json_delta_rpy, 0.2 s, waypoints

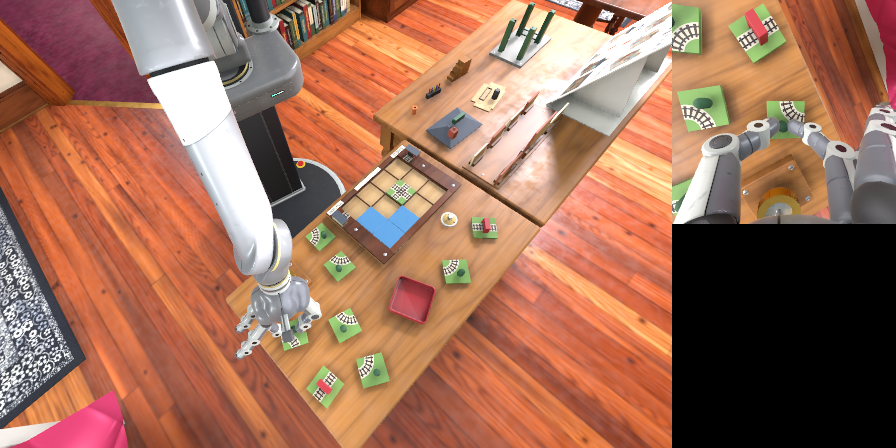R 667 -138 43, 28 -16 -95, -24 -97 9, 9, tips 0 -18 175, 30 116 164, 0 14 177, -30 116 164. Base. Camera 835 -41 753, -43 14 -89, 47 88 -9

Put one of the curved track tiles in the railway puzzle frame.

{"arm": {"position": {"x": -0.5, "y": 0.8, "z": 22.9}, "grip": 0.00, "thumb": {"thumb_x": 0.0, "thumb_y": 9.9, "thumb_z": -3.7}, "index": {"index_x": 0.0, "index_y": -5.0, "index_z": 4.0}, "middle": {"middle_x": 0.0, "middle_y": -15.6, "middle_z": -6.8}, "ring": {"ring_x": 0.0, "ring_y": -5.0, "ring_z": 4.0}}, "base": {"forward": -0.2, "left": 0.0, "turn_left": 0.0}}
